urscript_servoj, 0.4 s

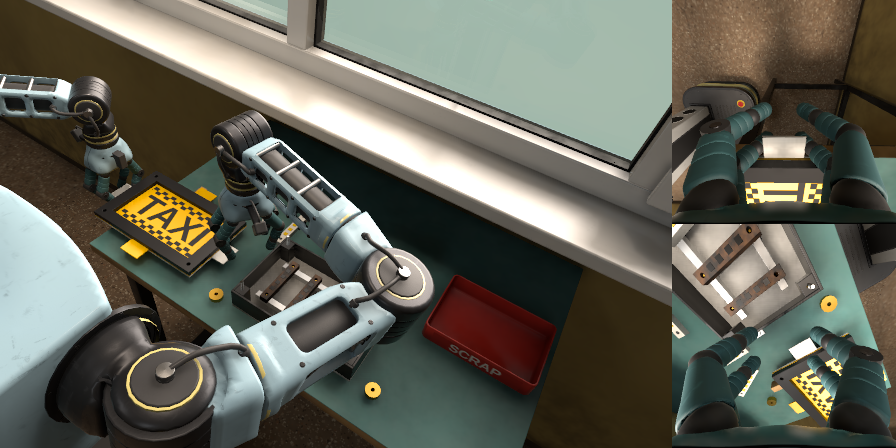R joints 80 25 -77 108 -96 100 114, 404 -33 95, 1 0 -100, -84 54 0, 54, tips 19 -35 131, 19 35 131, -19 35 131, -19 -36 131. L joints 74 78 -85 120 -98 82 43, 395 318 13, 0 0 -100, 100 2 0, 25, tips 19 20 131, 19 -20 131, -19 -20 131, -19 20 131. Torso joints 573. Base. Camera -11 -420 731, 62 32 -72, 55 -83 10
servoj([1.4000, 0.4349, -1.3516, 1.8806, -1.6828, 1.7519, 1.9892]) # right
rq_move(133) # right
set_thumb([0.019, -0.035, 0.131]) # right
set_index([0.019, 0.035, 0.131]) # right
set_middle([-0.019, 0.035, 0.131]) # right
set_ring([-0.019, -0.036, 0.131]) # right
servoj([1.2831, 1.3640, -1.4789, 2.0920, -1.7159, 1.4361, 0.7511]) # left
rq_move(199) # left
set_thumb([0.019, 0.020, 0.131]) # left
set_index([0.019, -0.020, 0.131]) # left
set_middle([-0.019, -0.020, 0.131]) # left
set_ring([-0.019, 0.020, 0.131]) # left
set_torso([0.573])
set_base([0.000, 0.000, 0.0000])

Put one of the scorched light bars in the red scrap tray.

servoj([1.3539, 0.6108, -1.3049, 1.9666, -1.6858, 1.7725, 2.7344]) # right
rq_move(131) # right
set_index([0.019, 0.036, 0.131]) # right
servoj([1.2836, 1.3655, -1.4781, 2.0924, -1.7145, 1.4362, 0.7500]) # left
rq_move(198) # left
set_thumb([0.019, 0.021, 0.131]) # left
set_index([0.019, -0.021, 0.131]) # left
set_middle([-0.019, -0.011, 0.129]) # left
set_ring([-0.019, 0.011, 0.129]) # left
set_base([0.000, 0.000, -0.0003])
